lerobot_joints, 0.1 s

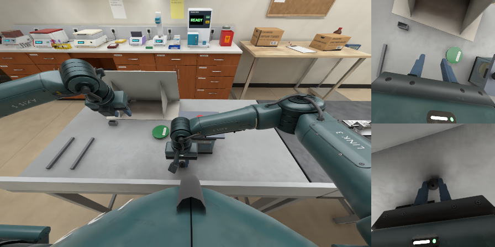R joints 81 11 -103 103 -101 77 -86, 351 24 14, -1 0 -100, 0 100 0, 25. L joints 87 63 -82 122 -111 84 63, 470 260 179, 43 4 -90, 8 -100 0, 40. Torso joints 466. Base. Camera 110 3 496, 70 2 -71, 3 -100 0
{"right_j1.pos": 81.5, "right_j2.pos": 10.9, "right_j3.pos": -103.4, "right_j4.pos": 102.7, "right_j5.pos": -101.1, "right_j6.pos": 77.2, "right_j7.pos": -86.2, "right_grip.pos": 23, "left_j1.pos": 87.0, "left_j2.pos": 63.3, "left_j3.pos": -81.5, "left_j4.pos": 121.7, "left_j5.pos": -111.0, "left_j6.pos": 83.8, "left_j7.pos": 63.4, "left_grip.pos": 37, "t1.pos": 466.5, "forward.pos": 0.0, "left.pos": 0.0, "turn_left.pos": 0.0}

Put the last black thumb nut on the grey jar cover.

{"right_j1.pos": 83.3, "right_j2.pos": 11.3, "right_j3.pos": -101.8, "right_j4.pos": 104.4, "right_j5.pos": -99.1, "right_j6.pos": 78.8, "right_j7.pos": -85.5, "right_grip.pos": 17, "left_j1.pos": 87.0, "left_j2.pos": 63.3, "left_j3.pos": -81.5, "left_j4.pos": 121.8, "left_j5.pos": -111.0, "left_j6.pos": 83.8, "left_j7.pos": 63.4, "left_grip.pos": 37, "t1.pos": 466.5, "forward.pos": 0.1, "left.pos": -0.1, "turn_left.pos": 0.0}
